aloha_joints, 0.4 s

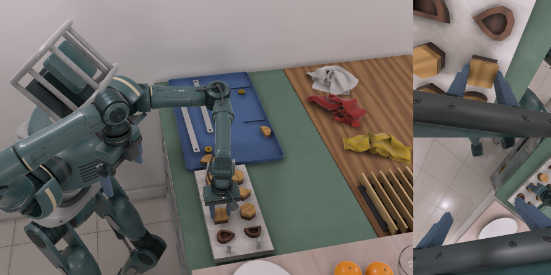R joints 156 32 -111 95 -35 103 -121, 325 -136 443, 0 0 -100, 0 100 0, 110. L joints 89 37 -98 100 -92 81 12, 457 141 57, 0 0 -100, -78 -62 1, 43. Torso joints 384. Base. Camera 837 -689 1239, -34 65 -68, 88 47 0
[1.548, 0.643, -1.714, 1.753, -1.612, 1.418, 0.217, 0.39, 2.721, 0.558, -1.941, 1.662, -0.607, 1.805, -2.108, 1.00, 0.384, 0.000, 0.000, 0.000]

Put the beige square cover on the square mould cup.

[1.548, 0.643, -1.714, 1.754, -1.612, 1.418, 0.217, 0.48, 2.721, 0.558, -1.941, 1.662, -0.607, 1.805, -2.108, 1.00, 0.384, 0.000, 0.000, 0.000]
